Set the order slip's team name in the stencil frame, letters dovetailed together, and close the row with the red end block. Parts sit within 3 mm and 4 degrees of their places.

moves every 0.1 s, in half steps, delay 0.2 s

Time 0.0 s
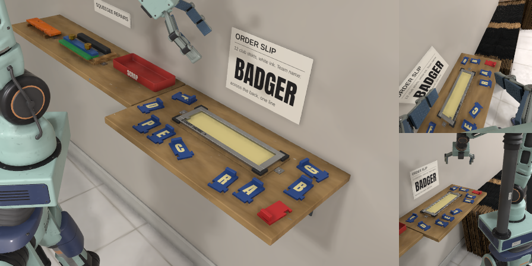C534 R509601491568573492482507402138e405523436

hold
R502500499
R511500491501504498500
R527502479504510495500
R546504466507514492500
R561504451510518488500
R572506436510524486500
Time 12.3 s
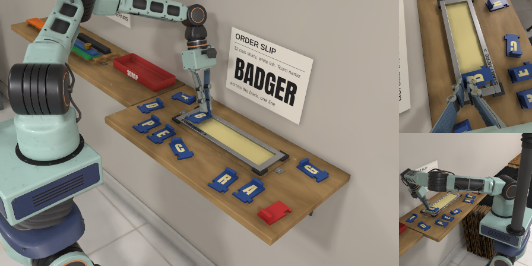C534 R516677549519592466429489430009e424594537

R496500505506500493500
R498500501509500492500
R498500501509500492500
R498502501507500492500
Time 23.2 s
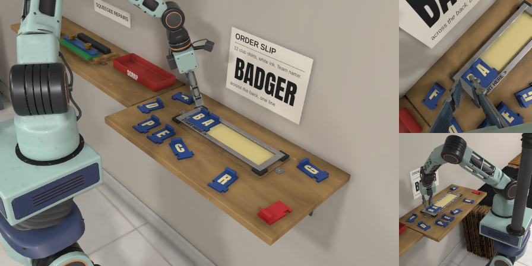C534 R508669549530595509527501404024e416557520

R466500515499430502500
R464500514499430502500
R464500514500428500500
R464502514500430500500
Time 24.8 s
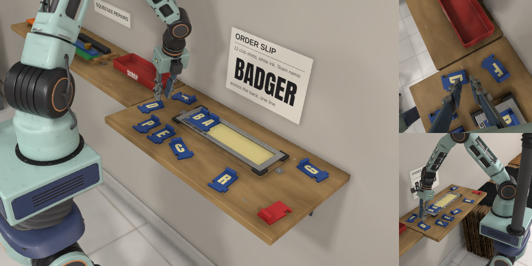C534 R481674561484595527585500552024e446544503

R500500500
hold
hold
hold
R501502498
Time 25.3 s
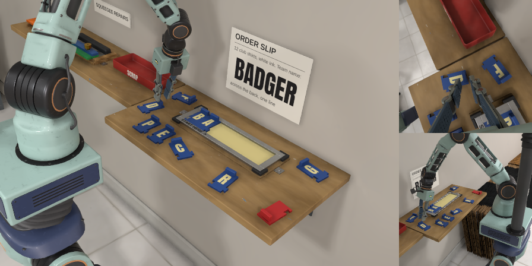C534 R481674561484595528585500552024e446544503

hold
R500500500
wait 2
R496508505
R495518511
R495522511
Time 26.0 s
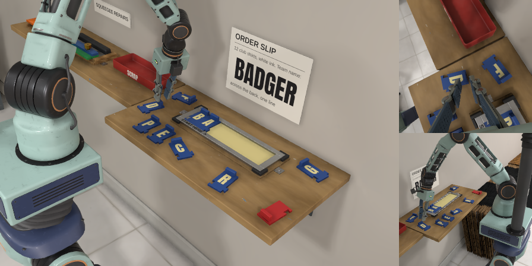C534 R481674561484595528585500552024e446544503

R496522507
R497516503
R499508504
R499502502
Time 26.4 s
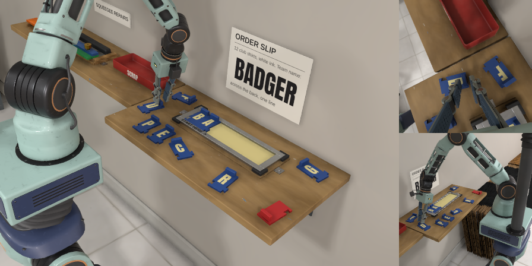C534 R480678563484595527585500552024e447547506

hold
R500500500500500500476
R500500500
hold
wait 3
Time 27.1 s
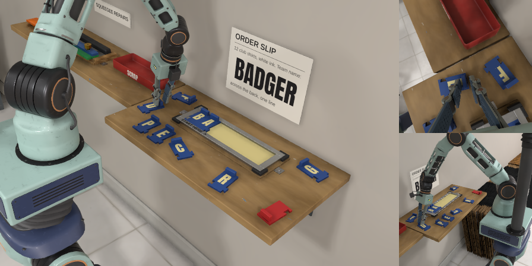C534 R480679563484595527585500552024e447547506

hold
hold
hold
hold
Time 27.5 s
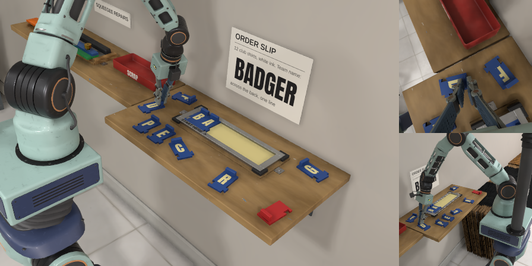C534 R480679563484595527585500552009e447547506

hold
hold
R500476500
R505452497
R531446480499496502500
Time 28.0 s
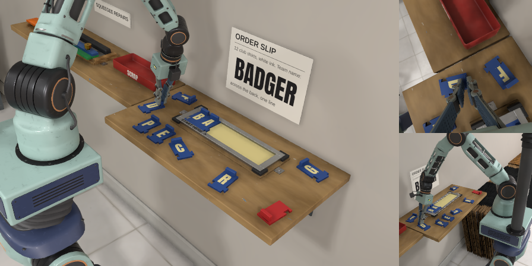C534 R480679563484595527585500552009e447547506

R560458462497492503500
R582476450496490505500
R590490444496490505500
R591498442496490505500
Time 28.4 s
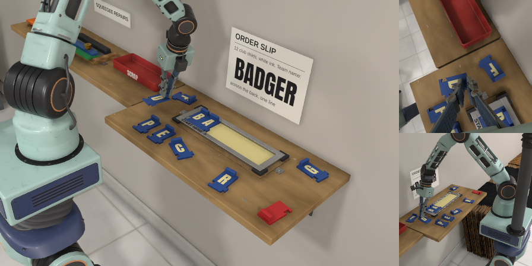C534 R486669559482595526584501554009e448543501

R593500442497492503500
R593500442497492503500
R593500442499490504500
R593502442497490503500
